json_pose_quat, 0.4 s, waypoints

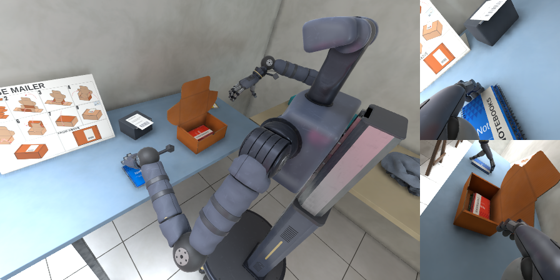R 433 -297 173, -1 0 -100, 36 93 0, 96, tips 15 -32 111, 21 125 112, 4 126 113, -13 126 109, -30 122 88. L 478 346 6, 1 1 -100, -100 9 -1, 96, tips 15 29 113, 21 -123 113, 4 -122 115, -12 -122 112, -29 -117 92. Base. Camera -30 614 703, 43 -62 -65, -73 -67 15
{"right": {"position": [0.433, -0.297, 0.173], "rotation": [0.003, -0.184, -0.983, 0.000], "gripper": 0.096, "thumb": [0.015, -0.032, 0.111], "index": [0.021, 0.125, 0.112], "middle": [0.004, 0.126, 0.113], "ring": [-0.013, 0.126, 0.109], "little": [-0.030, 0.122, 0.088]}, "left": {"position": [0.478, 0.346, 0.006], "rotation": [0.006, -0.675, 0.738, -0.001], "gripper": 0.096, "thumb": [0.015, 0.029, 0.113], "index": [0.021, -0.123, 0.113], "middle": [0.004, -0.122, 0.115], "ring": [-0.012, -0.122, 0.112], "little": [-0.029, -0.117, 0.092]}, "base": [0.000, 0.000, 0.000]}

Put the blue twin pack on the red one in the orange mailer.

{"right": {"thumb": [0.014, -0.032, 0.111], "index": [0.021, 0.125, 0.111], "middle": [0.004, 0.126, 0.112], "ring": [-0.012, 0.126, 0.109]}, "left": {"thumb": [0.015, 0.025, 0.116], "index": [0.021, -0.113, 0.120], "middle": [0.004, -0.113, 0.121], "ring": [-0.012, -0.113, 0.118], "little": [-0.028, -0.109, 0.099]}}
